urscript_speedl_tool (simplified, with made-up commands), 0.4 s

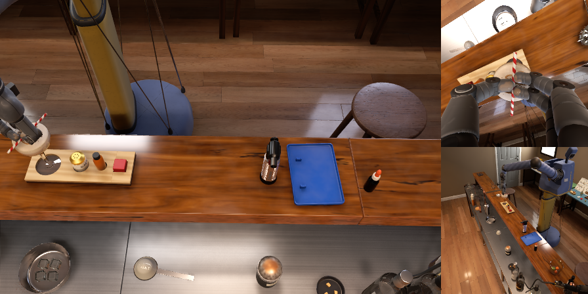R -500 860 590, 0 100 0, -87 0 49, 0, tips 0 -13 158, 15 8 160, -15 9 160. Base. Camera 1308, 0 84 54, 100 0 0

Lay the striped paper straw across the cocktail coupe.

speedl(in_tool([-0.001, 0.003, 0.021, 0.00, 0.00, 0.00]), a=5)
rq_move(255)
set_thumb([0.000, 0.000, 0.000])
set_index([0.000, 0.000, 0.000])
set_middle([0.000, 0.000, 0.000])
set_base([0.000, 0.000, 0.000])
